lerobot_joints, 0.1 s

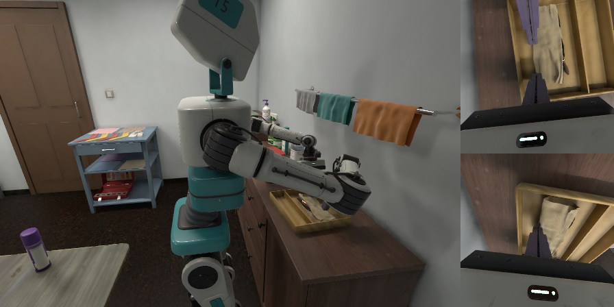R joints 68 16 -83 72 -98 67 -41, 517 17 31, 1 36 -93, -100 -5 -3, 2. L joints 67 36 -82 81 -91 68 -47, 514 124 30, -1 -36 -93, -100 -4 3, 2. Torso joints 396. Base. Camera -10 -725 588, 14 93 -35, 99 -15 -2
{"right_j1.pos": 68.3, "right_j2.pos": 16.5, "right_j3.pos": -83.3, "right_j4.pos": 72.5, "right_j5.pos": -97.7, "right_j6.pos": 67.0, "right_j7.pos": -40.5, "right_grip.pos": 1, "left_j1.pos": 67.1, "left_j2.pos": 36.4, "left_j3.pos": -81.9, "left_j4.pos": 80.8, "left_j5.pos": -90.6, "left_j6.pos": 67.8, "left_j7.pos": -47.3, "left_grip.pos": 2, "t1.pos": 396.0, "forward.pos": 0.0, "left.pos": 0.0, "turn_left.pos": 0.0}

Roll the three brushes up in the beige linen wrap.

{"right_j1.pos": 68.6, "right_j2.pos": 14.5, "right_j3.pos": -82.9, "right_j4.pos": 68.1, "right_j5.pos": -97.0, "right_j6.pos": 67.0, "right_j7.pos": -43.0, "right_grip.pos": 0, "left_j1.pos": 67.4, "left_j2.pos": 35.3, "left_j3.pos": -81.6, "left_j4.pos": 77.6, "left_j5.pos": -90.0, "left_j6.pos": 68.3, "left_j7.pos": -49.4, "left_grip.pos": 0, "t1.pos": 396.0, "forward.pos": 0.0, "left.pos": 0.0, "turn_left.pos": 0.0}
